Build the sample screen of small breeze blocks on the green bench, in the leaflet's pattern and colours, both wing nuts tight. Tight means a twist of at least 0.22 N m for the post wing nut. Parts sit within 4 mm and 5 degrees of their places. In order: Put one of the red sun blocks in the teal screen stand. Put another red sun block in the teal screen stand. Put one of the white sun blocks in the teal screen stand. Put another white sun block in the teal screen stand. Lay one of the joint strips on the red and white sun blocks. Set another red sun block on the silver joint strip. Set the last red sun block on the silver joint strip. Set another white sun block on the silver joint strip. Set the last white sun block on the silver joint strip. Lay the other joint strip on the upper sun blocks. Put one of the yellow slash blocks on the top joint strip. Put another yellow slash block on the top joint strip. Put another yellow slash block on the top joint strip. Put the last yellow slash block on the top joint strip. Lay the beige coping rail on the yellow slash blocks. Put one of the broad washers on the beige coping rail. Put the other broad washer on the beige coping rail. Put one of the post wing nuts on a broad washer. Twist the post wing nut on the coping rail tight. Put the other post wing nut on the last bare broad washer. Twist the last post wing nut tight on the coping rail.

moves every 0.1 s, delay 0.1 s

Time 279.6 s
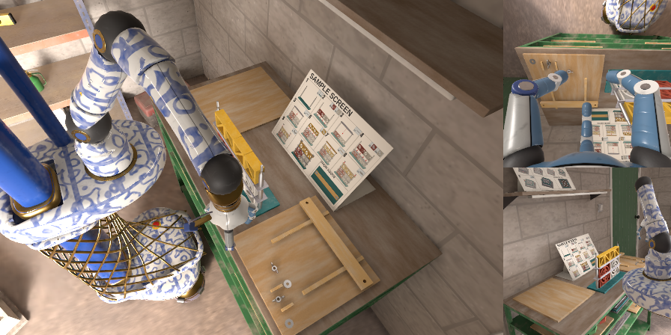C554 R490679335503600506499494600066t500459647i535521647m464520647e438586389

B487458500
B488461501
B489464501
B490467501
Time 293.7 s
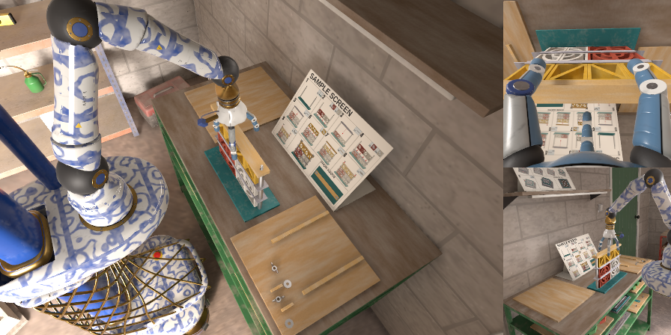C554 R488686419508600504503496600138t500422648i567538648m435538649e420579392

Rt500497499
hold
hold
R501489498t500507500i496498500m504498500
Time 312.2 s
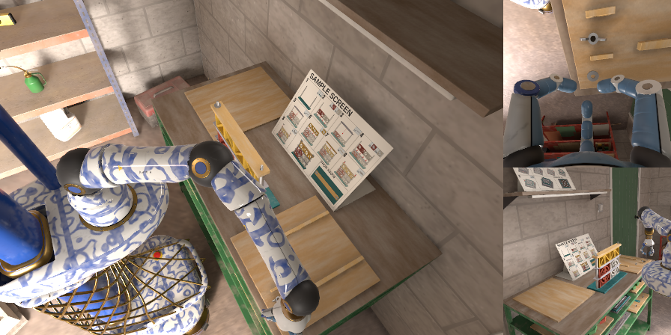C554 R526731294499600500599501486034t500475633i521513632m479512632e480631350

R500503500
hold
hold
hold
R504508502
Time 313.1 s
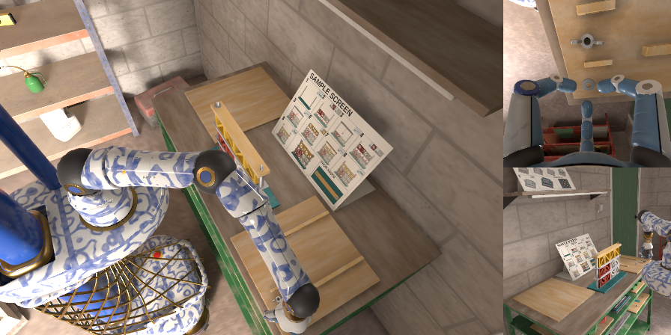C554 R528739295500600500599500487034t500475633i521513632m479512632e481637348

R501510501
R501505500
R500501500
hold
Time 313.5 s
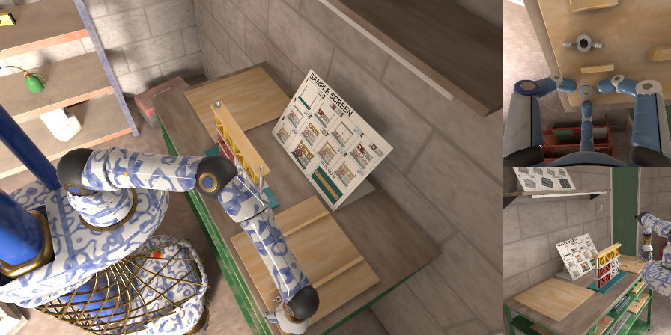C554 R528743295500600500599500487034t500475633i521513632m479512632e481640348

R500500500500499500500
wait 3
R500501500
R500502500
hold
R500503500t500501500
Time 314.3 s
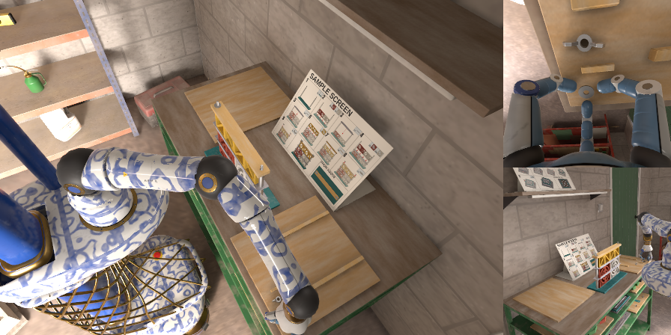C554 R528743295500600500599500488034t500475632i521513632m479512632e481640348

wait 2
Rt500505500i497498501m504498501
hold
Ri497498501
R499502500t500503501i496498501m504498501
Ri496498501m504498501
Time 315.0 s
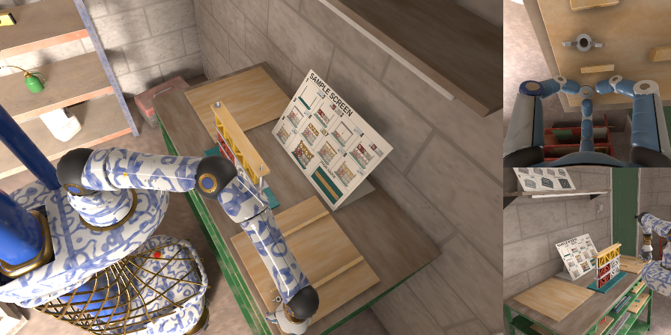C554 R529743295500600500599500488026t500480632i519511632m482510632e481640347

Rt500503500m504498500
Rt500504500i496498500m504497500
Rt500504500i496498500m504497500
Rt500499500i500499500m500499500
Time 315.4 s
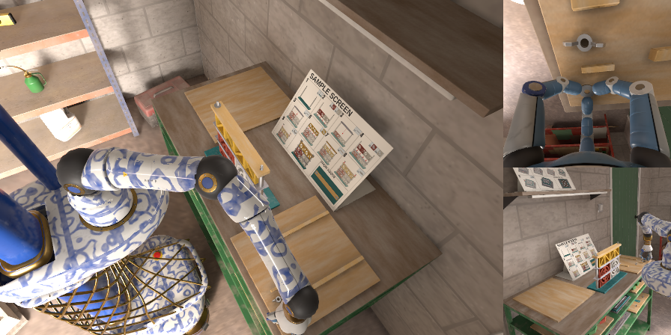C554 R528743295500600500599500488018t500483632i515509632m486508632e481640348

Rt500501498i497498497m503498497
Rt500502497i495497496m505497496
Rt500503498i496498497
Ri496498498m504498498
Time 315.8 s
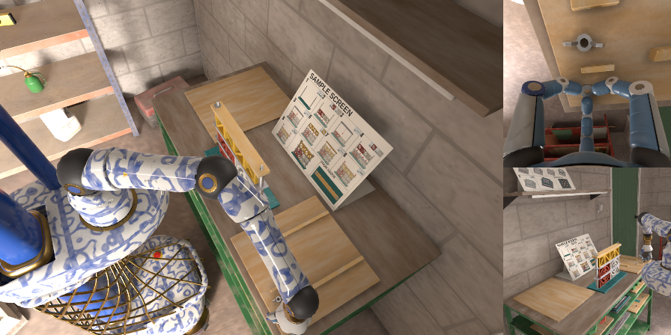C554 R528743295500600500599500488018t500483632i515508632m486508632e481640348

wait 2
R499497500
R499493501
R498490504500499500500
R496488508500497500500
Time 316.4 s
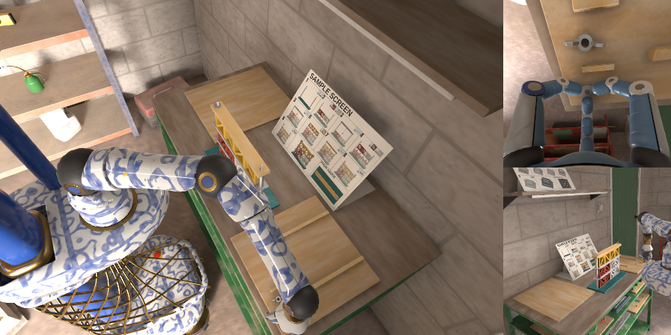C554 R528742295500600500599500488018t500483632i515509632m486508632e481639348

R491483516500492500500
R486478525500487500500
R481472536500483501500
R477467542500481501500
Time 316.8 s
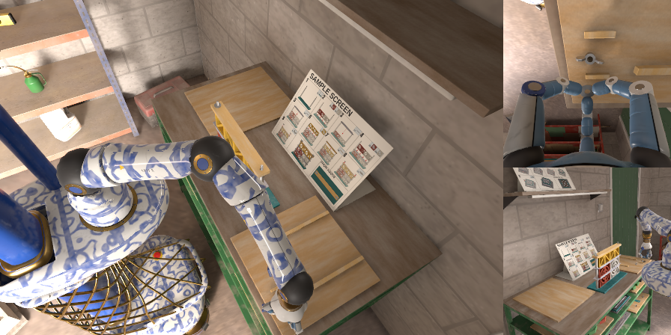C554 R524735302501600500600499500018t500483632i515508632m486508632e479628354

R475465545500479501500e477454533
R475465546501478501500e473457533
R475465546501478502500e468459529
R474464546500478502500e463460525
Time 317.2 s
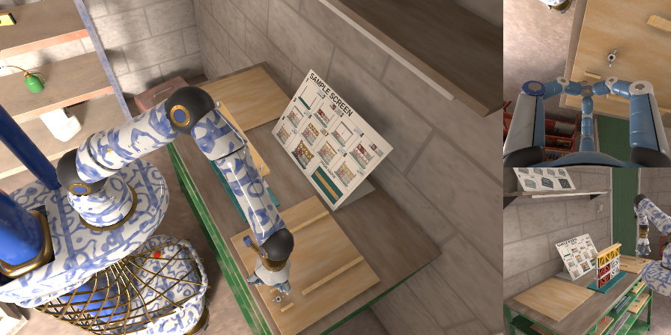C554 R514720322502600500595499530018t500483632i515508632m486508632e469607368

R475464546500479502500e460462522
R475465546501479502500e457465519
R475465546500478502500
R475464546500478501500
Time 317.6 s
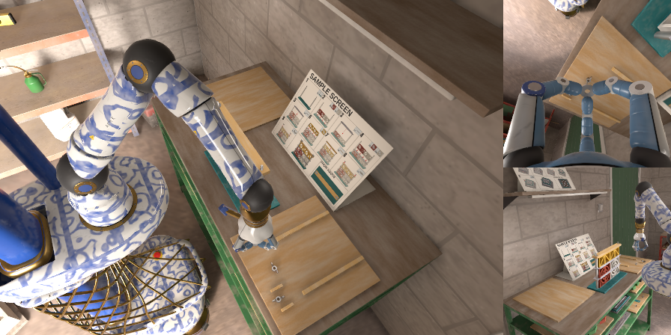C554 R502704342501600500580499560018t500483632i515508632m486508632e450590378

R475464546500478501500
R475465546501479502500
R476465546501479502500
R480466546500479501500
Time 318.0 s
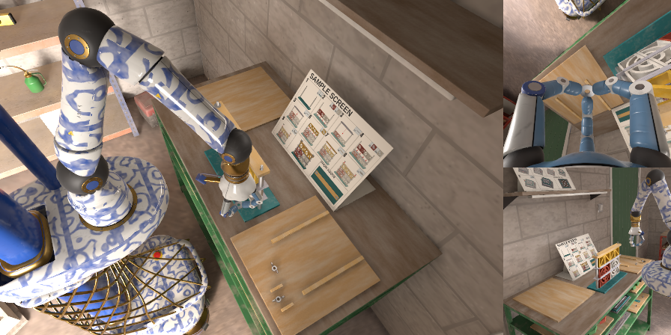C554 R491689362501600500556500583018t500483632i515508632m486508632e427577378

R493471541500482501500
R510478536500486501500
R526488527500491501500
R535495517
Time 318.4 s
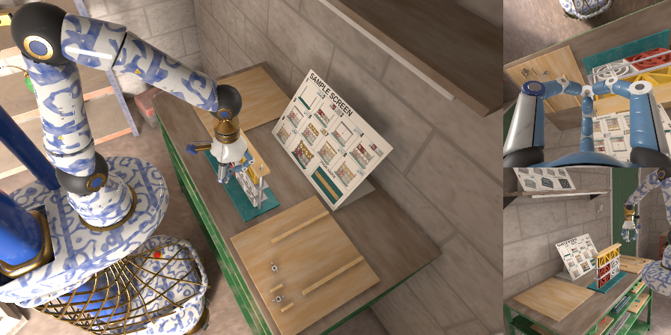C554 R487676380500600500532500595018t500483632i515508632m486508632e417573374

R539499511e530516528
R537500508t500502499i495498497m504497497e529517524
R528501506
R519500504
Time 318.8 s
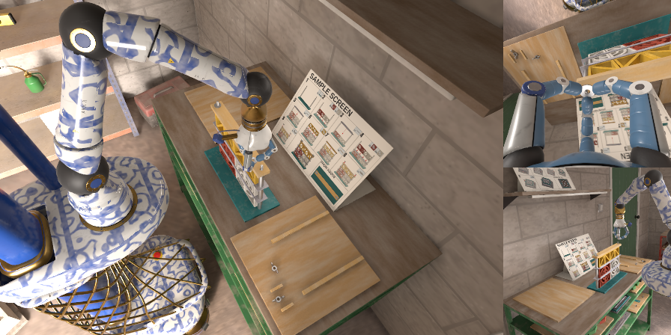C554 R503675386499600499529501596018t500483632i515508632m486508632e429580386

R510500501
hold
hold
R499499500
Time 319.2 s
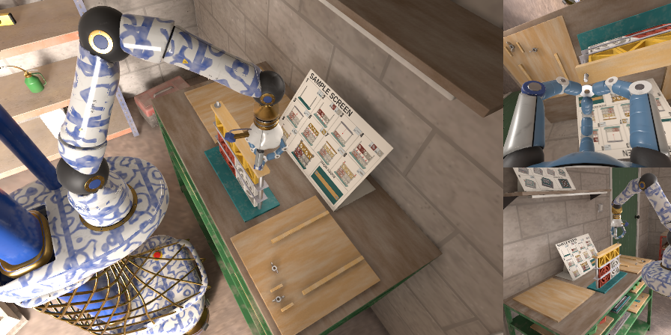C554 R508675388500600500529500596018t500483632i515508632m486508632e433582388

hold
hold
R500507499500499500500
R499513498
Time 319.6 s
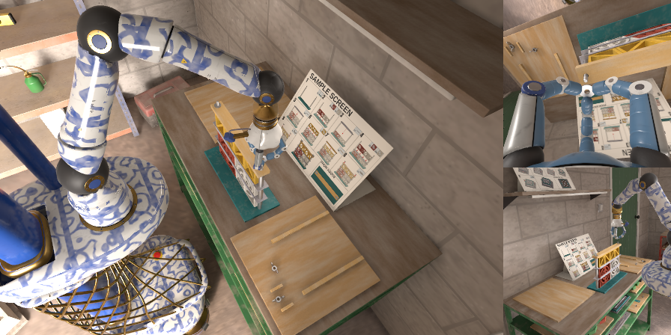C554 R508675388500600500529500596018t500483632i515508632m486508632e433582388

R498513498
R498510499
R500507499
R500505499
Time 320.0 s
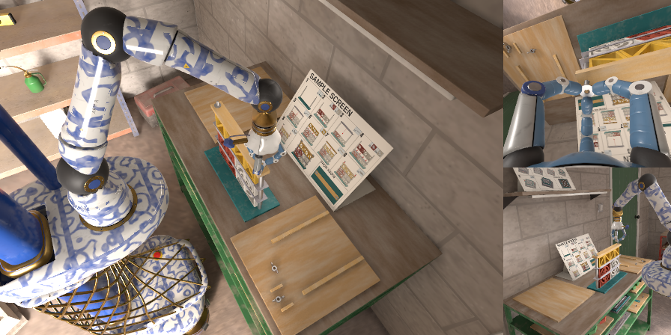C554 R508680387500600500528500596018t500483632i515508632m486508632e434583389

R500503500
hold
hold
hold
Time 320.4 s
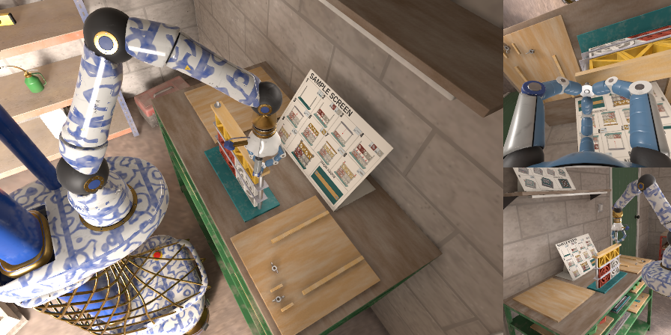C554 R508682387500600500528500596018t500483632i515508632m486508632e435584389

R500503500
R500508500
R500509500
R500508500
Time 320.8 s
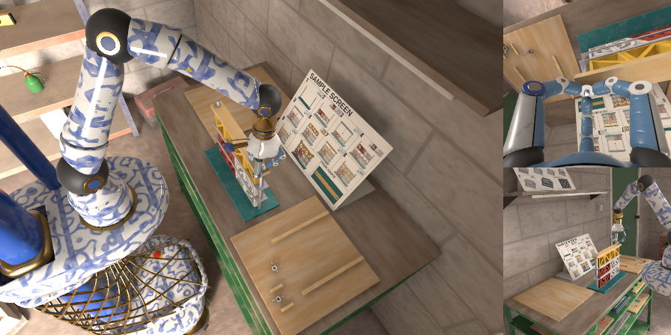C554 R508684387500600500528500596018t500483632i515508632m486508632e436584389

hold
hold
hold
Rt500501499i498499499m502499498
Rt500499500i499500500m501500500
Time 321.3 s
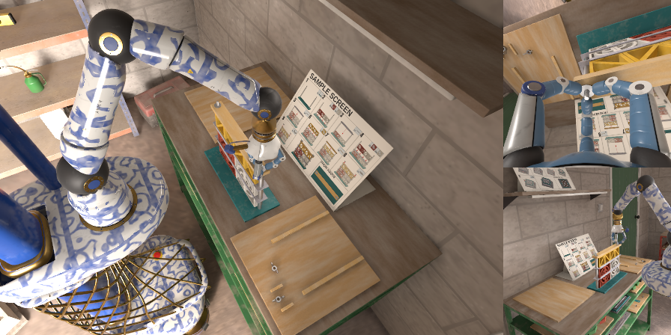C554 R508686387500600500528500596018t500483632i515508632m486508632e436585390

Ri501501500m499501500
Rt500498500i502501500m498501500
Rt500496500i504502500m495502500
Rt500495500i505503500m494503500
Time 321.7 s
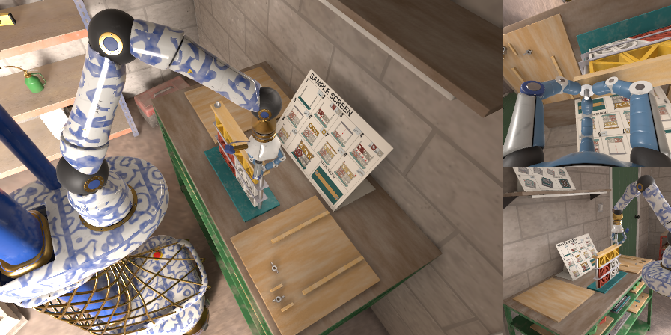C554 R508686387500600500528500596019t500482632i515509632m486508632e436585390

Rt500496500
Ri503502501m497502501
hold
hold
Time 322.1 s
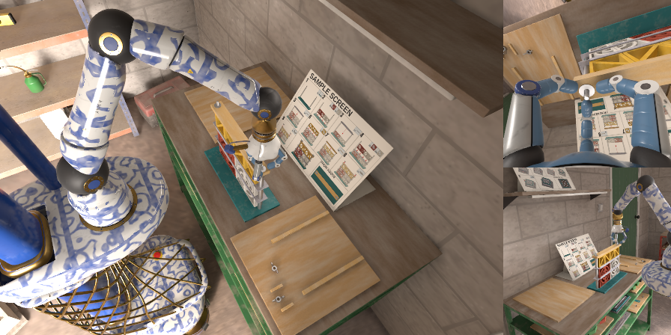C554 R508686387500600500528500596031t500476632i520512632m480511633e436585390

hold
hold
Rm499501500
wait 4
R500490500t500499500i502501500
R500483498
R502489488500497500500
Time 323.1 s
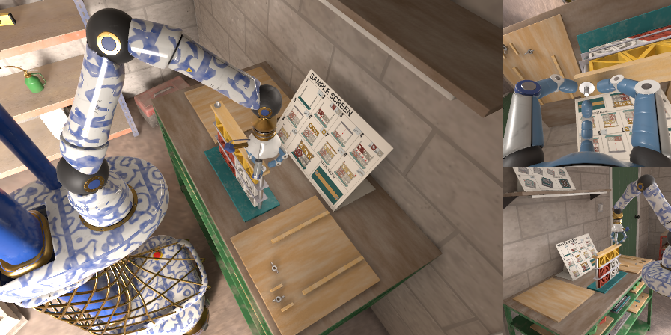C554 R508683387500600500528500596033t500476632i521512633m479512633e436584389

R504501477500494500500
R507515464500491500500i499500500
R509525453500489500500e523509490
R510529447500487500500e528512487
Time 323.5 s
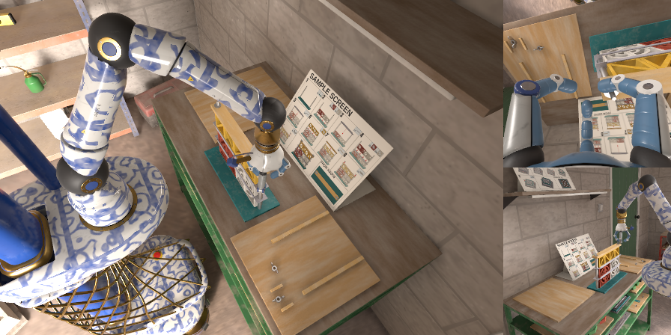C554 R510686374500600500517500598034t500475632i522513633m479512633e438584385

R510531445500486500500e529514481
R509532444500486500500e530516477
R510532445500487500500
R510532445499487499500
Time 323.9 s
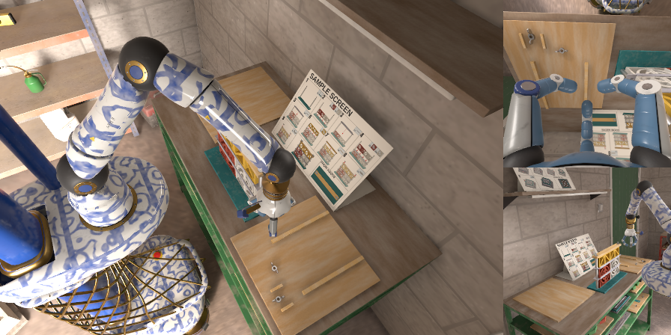C554 R515700350499600501497499600033t500475632i521513632m479512633e451590377

R510532445499487499500
R510531444500486499500
R510531446500487499500
R508530453500489499500e519528469
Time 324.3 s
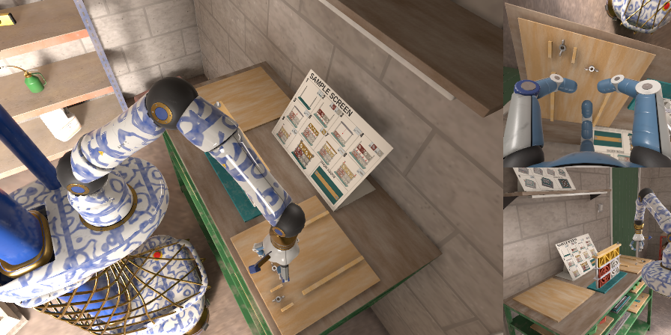C554 R520714326499600501476499597033t500475632i521513632m479512633e464601362

R507528464499491499500
R505528479499494499500
R502529491
R500525497
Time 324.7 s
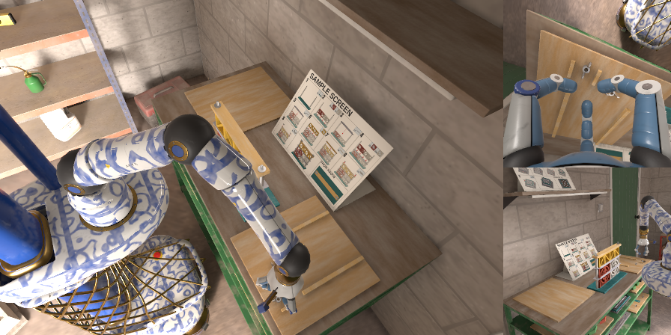C554 R522727312499600501465499594033t500475632i521513632m479512633e471613351

R500518499
R501509501
hold
hold
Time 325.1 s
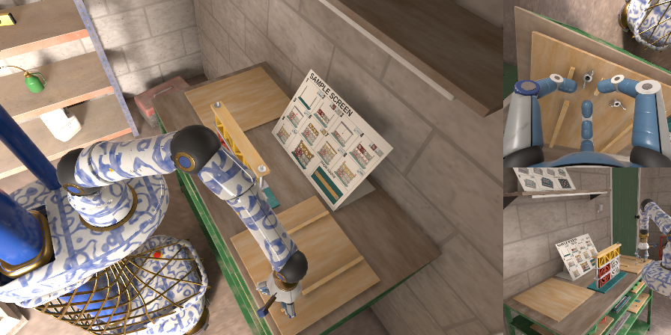C554 R523734312500600500465500594033t500475632i521513632m479512633e474617349

hold
hold
R497506499500498500500
R495512497
R497513497500499500500
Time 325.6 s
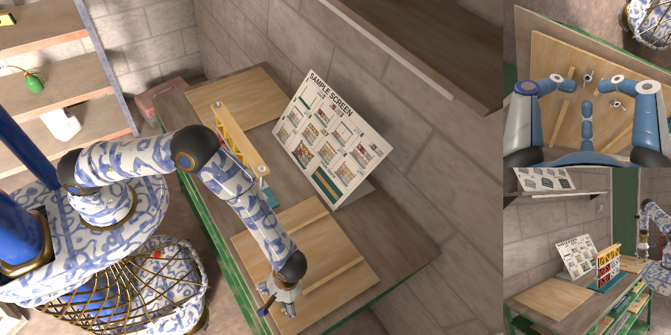C554 R522735312500600500464500593033t500475632i521513632m479512633e474618348

R499511499
R500509500
R500508500
R500505500
